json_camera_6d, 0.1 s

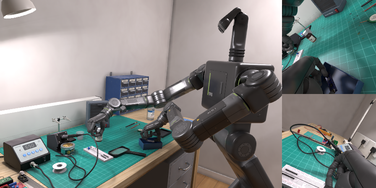R -232 223 1084, -11 96 -26, -61 -27 -74, 0, tips 18 39 106, 20 51 108, 7 44 69, -10 41 61, -21 40 55. L 50 264 1186, -8 99 13, 98 10 -19, 24, tips 17 -19 107, 17 -73 107, 6 -45 63, -10 -43 56, -22 -42 52. Camera 502, 7 -98 -18
{"right": {"position": [-0.232, 0.223, 1.084], "rotation": [0.781, -0.073, -0.620, -0.613, -0.273, -0.741], "gripper": 0.000, "thumb": [0.018, 0.039, 0.106], "index": [0.020, 0.051, 0.108], "middle": [0.007, 0.044, 0.069], "ring": [-0.010, 0.041, 0.061], "little": [-0.021, 0.040, 0.055]}, "left": {"position": [0.050, 0.264, 1.186], "rotation": [0.205, -0.108, 0.973, 0.976, 0.101, -0.194], "gripper": 0.024, "thumb": [0.017, -0.019, 0.107], "index": [0.017, -0.073, 0.107], "middle": [0.006, -0.045, 0.063], "ring": [-0.010, -0.043, 0.056], "little": [-0.022, -0.042, 0.052]}}

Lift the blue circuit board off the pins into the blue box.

{"right": {"position": [-0.232, 0.223, 1.084], "rotation": [0.781, -0.073, -0.620, -0.614, -0.272, -0.741], "gripper": 0.000, "thumb": [0.018, 0.041, 0.105], "index": [0.020, 0.050, 0.107], "middle": [0.007, 0.044, 0.069], "ring": [-0.010, 0.041, 0.062], "little": [-0.021, 0.040, 0.056]}, "left": {"position": [0.049, 0.286, 1.189], "rotation": [0.204, -0.107, 0.973, 0.976, 0.101, -0.194], "gripper": 0.009, "thumb": [0.016, -0.024, 0.106], "index": [0.017, -0.068, 0.106], "middle": [0.006, -0.046, 0.062], "ring": [-0.010, -0.043, 0.057], "little": [-0.022, -0.042, 0.051]}}
